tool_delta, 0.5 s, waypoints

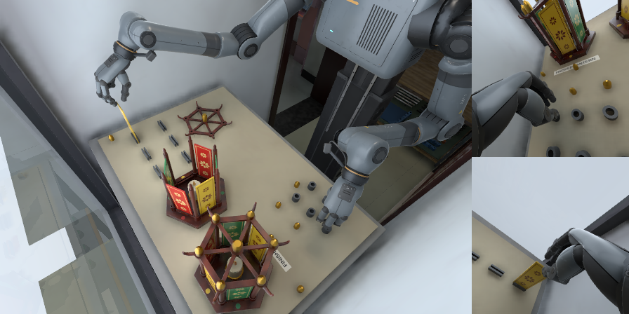R -353 535 630, -7 100 -7, -78 -9 -62, 15, tips 17 31 123, 25 62 125, 6 62 125, -13 40 66. L 277 662 306, 0 100 1, 47 -1 88, 13, tips 16 -32 123, 25 -62 124, 6 -62 125, -13 -40 66. Base. Camera 748, 3 79 61, 100 -4 0

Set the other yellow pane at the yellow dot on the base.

R500500536500500501501t500500500i500499500m500500500r500501499 L500500500t500500500i500500500m500500500r500500500 B500500500
